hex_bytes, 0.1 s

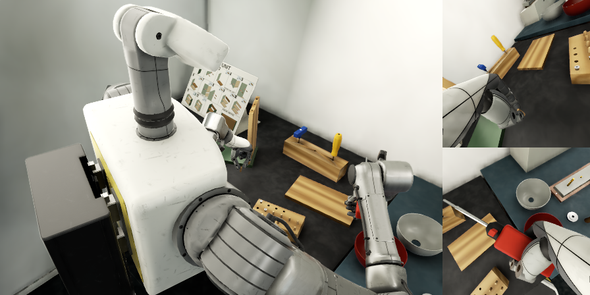R 401 789 732, -56 69 45, 74 66 -9, 0, tips 17 39 130, 24 56 131, 6 49 130, -11 56 129. L 84 903 1049, 0 100 0, -97 0 -26, 0, tips 17 -40 134, 17 -60 135, 7 -47 74, -11 -45 65. Base. Camera 1736, 0 61 79, 100 0 0

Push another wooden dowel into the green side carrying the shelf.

800800800800800800FFF8008008008008008008008008008008008006DE85B827800800800FFF800800800800800800800800800800800800800800800
